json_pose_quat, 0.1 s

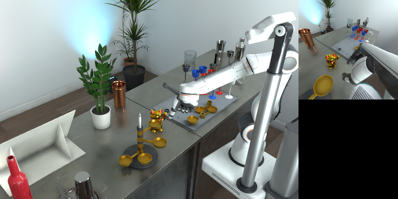R 439 151 208, 36 18 -92, 43 -90 -2, 25, tips 21 34 177, 21 99 178, 9 62 105, -14 57 93, -30 56 84. Base. Camera -532 1072 1115, 67 -52 -53, -61 -79 0
{"arm": {"position": [0.439, 0.151, 0.208], "rotation": [0.052, -0.956, -0.212, -0.198], "gripper": 0.025, "thumb": [0.021, 0.034, 0.177], "index": [0.021, 0.099, 0.178], "middle": [0.009, 0.062, 0.105], "ring": [-0.014, 0.057, 0.093], "little": [-0.030, 0.056, 0.084]}, "base": [0.000, 0.000, 0.000]}

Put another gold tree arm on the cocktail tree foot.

{"arm": {"position": [0.447, 0.094, 0.195], "rotation": [0.021, -0.975, -0.091, -0.203], "ring": [-0.014, 0.057, 0.094], "little": [-0.030, 0.055, 0.084]}}
